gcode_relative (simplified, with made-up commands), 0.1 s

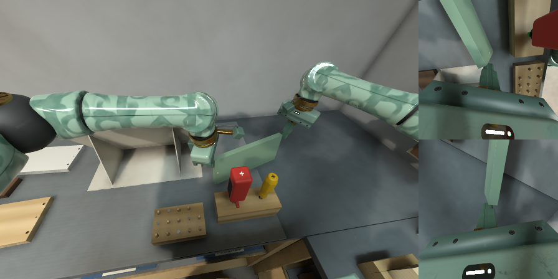R 526 -354 141, -5 15 -99, 81 59 5, 0. L 443 -62 140, 5 -15 -99, -92 38 -11, 0. Base. Head -9 45. Camera 167 -13 527, 70 -11 -71, -16 -99 0

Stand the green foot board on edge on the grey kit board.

T1 G91 G1 X1.6 Y0.0 Z-3.2
T2 G91 G1 X0.0 Y0.0 Z-3.6
